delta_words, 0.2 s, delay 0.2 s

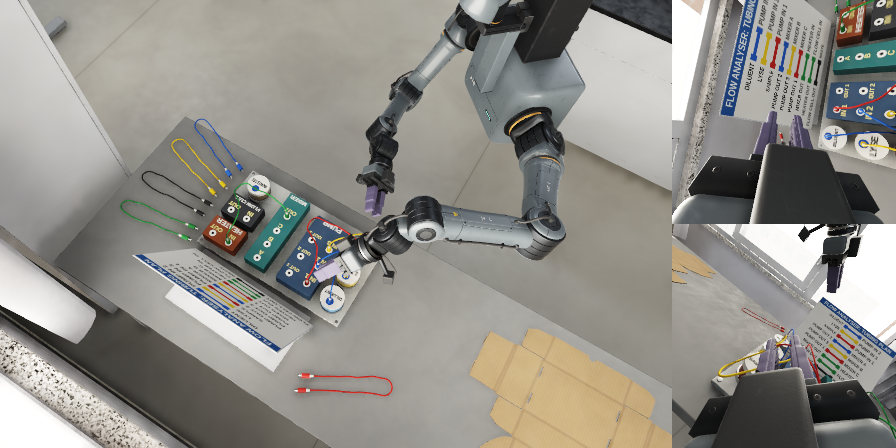R 159 1325 664, -18 0 -98, -69 -71 13, 20. L 20 1191 430, -72 68 -18, 41 61 68, 21. Base. Camera 2249, 4 91 42, 100 -4 0

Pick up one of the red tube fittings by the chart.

R right 33 near 21 tipaway 3 cw 1 tipleft 18 L right 8 down 45 near 64 tipnear 31 cw 19 tipright 4 B500500500
